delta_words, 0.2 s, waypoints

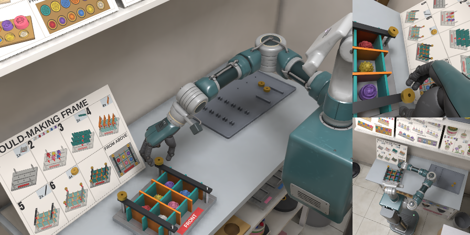R -55 937 1009, 0 100 1, -96 0 -28, 39, tips 15 20 124, 24 74 125, 6 74 125, -10 40 66, -21 39 59. Base. Camera 1034, 0 61 79, 100 1 0

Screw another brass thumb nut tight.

R left 1 near 1 tipnear 1 ccw 19 close 1t500500500m500500500r500500500l501500499 B500500500
